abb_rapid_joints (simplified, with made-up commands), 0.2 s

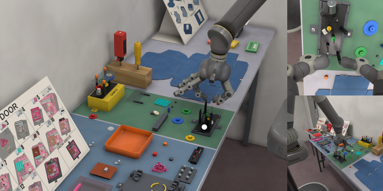R joints 48 18 31 133 -23 32 -23, 442 -120 90, 9 2 -100, 98 16 9, 19, tips 0 -22 158, 30 123 159, 0 20 160, -30 124 157. Torso joints 732. Base. Camera -36 1360 1002, 39 -77 -50, -89 -46 1
MoveAbsJ [48.1,18.0,31.4,133.1,-23.0,32.3,-22.7], v10, fine, tool0;
g_MoveTo 18.8;
Set_thumb [0.0,-22.1,158.0];
Set_index [30.3,122.8,158.7];
Set_middle [0.0,20.1,160.0];
Set_ring [-30.3,123.9,157.3];
Set_torso [732.5];
Set_base [0.0,0.0,0.0];

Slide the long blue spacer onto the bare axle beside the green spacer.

MoveAbsJ [41.5,23.0,28.3,125.9,-26.4,35.8,-16.4], v300, fine, tool0;
g_MoveTo 19.6;
Set_thumb [0.0,-22.5,157.9];
Set_index [30.3,124.8,157.5];
Set_middle [0.0,20.5,160.0];
Set_ring [-30.3,124.3,157.0];
Set_base [-0.1,0.0,0.0];
